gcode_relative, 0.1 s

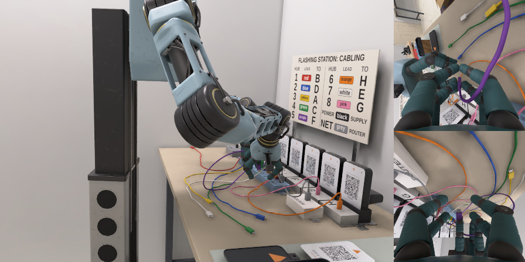R 334 -25 114, 0 57 -82, -100 0 0, 39, tips 19 -28 131, 19 28 131, -19 27 131, -19 -27 131. L 315 18 130, 0 -74 -67, -1 67 -74, 0, tips 19 6 131, 19 -7 130, -19 -10 132, -19 11 131. Base. Camera 148 -995 407, -1 98 -18, 100 2 3

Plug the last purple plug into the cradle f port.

T1 G91 G1 X0.0 Y-6.0 Z3.9
T2 G91 G1 X0.0 Y0.0 Z0.0 A0.0 B0.0 C0.0 S0.1
